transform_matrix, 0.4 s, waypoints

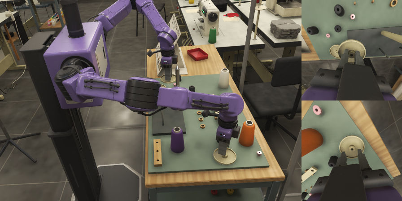R 593 -300 857, -1 0 -100, -51 -86 0, 37. L 421 144 943, 0 1 -100, -28 -96 0, 22. Base. Camera 343 -995 1589, -2 82 -57, 100 -3 -8
right matrix: 0.860 -0.511 -0.006 0.593 -0.511 -0.860 0.000 -0.300 -0.005 0.003 -1.000 0.857; gripper: 0.037
left matrix: 0.960 -0.281 -0.003 0.421 -0.281 -0.960 0.006 0.144 -0.005 -0.004 -1.000 0.943; gripper: 0.022
base: 0.000 0.000 0.000

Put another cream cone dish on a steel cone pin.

right matrix: 0.853 -0.522 0.001 0.599 -0.522 -0.853 -0.003 -0.305 0.002 0.003 -1.000 0.854
left matrix: 0.959 -0.282 -0.005 0.421 -0.282 -0.959 0.005 0.145 -0.006 -0.003 -1.000 0.943; gripper: 0.000
